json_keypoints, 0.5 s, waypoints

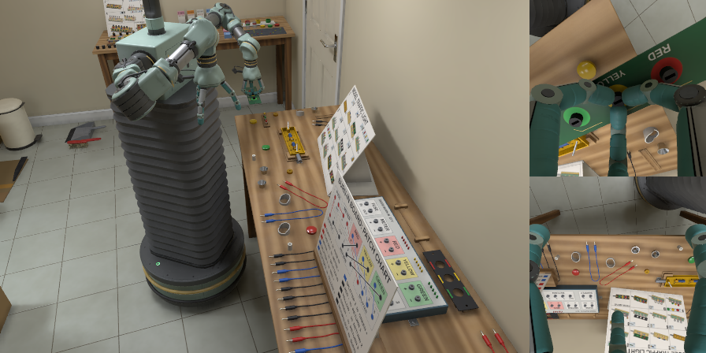R 374 -263 399, -1 1 -100, 0 100 1, 142, tips 0 -82 147, 71 41 147, -71 41 147. L 215 420 122, 0 0 -100, -49 87 0, 10, tips 0 14 132, 12 -6 132, -11 -5 132. Base. Camera 1000 -1350 1016, -31 75 -58, 93 36 -4
{"right": {"points": [374.5, -263.6, 519.2, 373.6, -344.0, 398.8, 374.0, -181.9, 399.7], "thumb": [0.0, -81.8, 146.7], "index": [70.7, 40.8, 146.7], "middle": [-70.7, 40.8, 146.7]}, "left": {"points": [214.8, 419.7, 241.8, 207.3, 433.2, 121.8, 222.0, 407.3, 121.7], "thumb": [0.0, 13.7, 132.0], "index": [11.7, -5.8, 131.8], "middle": [-10.6, -5.3, 132.3]}, "base": [0.0, 0.0, 0.000]}

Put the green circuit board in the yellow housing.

{"right": {"points": [370.8, -256.4, 521.9, 370.6, -337.4, 401.9, 370.5, -175.3, 401.9]}, "left": {"points": [211.5, 425.2, 240.0, 206.7, 433.9, 120.0, 216.6, 416.5, 120.1], "thumb": [0.0, 11.7, 130.6], "index": [7.2, -3.9, 129.2], "middle": [-7.3, -3.6, 130.3]}, "base": [-0.2, 0.5, 0.000]}
